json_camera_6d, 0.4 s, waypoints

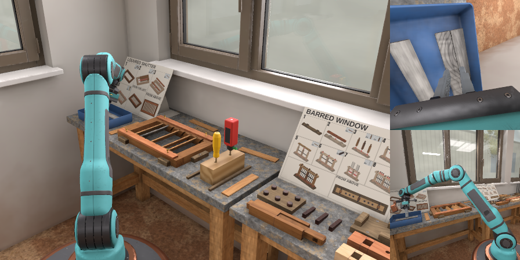R -498 -95 2016, -34 94 2, -62 -21 -76, 22. Camera 797, -1 -91 -41
{"arm": {"position": [-0.498, -0.095, 2.016], "rotation": [0.705, 0.273, -0.655, -0.622, -0.207, -0.755], "gripper": 0.022}}

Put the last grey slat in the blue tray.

{"arm": {"position": [-0.437, -0.114, 1.957], "rotation": [0.451, 0.379, -0.808, -0.758, -0.316, -0.571], "gripper": 0.022}}
